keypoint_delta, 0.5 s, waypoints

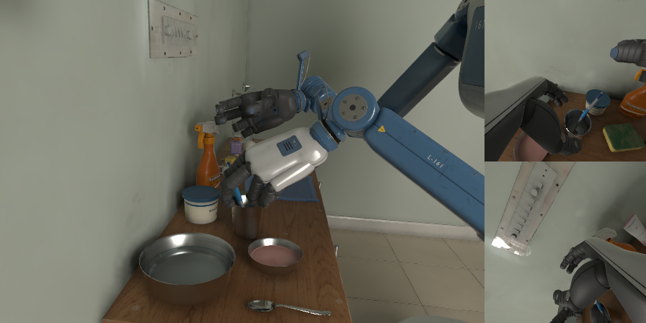R -7 135 835, -43 7 -90, -86 26 43, 56, tips 21 28 177, 34 105 178, 9 105 178, -14 58 94, -30 56 85. L 36 294 731, -23 85 48, 90 0 43, 97, tips 21 -7 177, 34 -125 178, 9 -125 178, -14 -57 93, -30 -55 84. Camera 413, 1 29 96, 100 -4 0

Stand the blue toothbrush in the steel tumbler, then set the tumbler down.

R500500500496501502504499498t500500500i500500500m500500500r500500500l500500500 L514445469497501498505502503t500500500i500500500m500500500r500500500l501500499
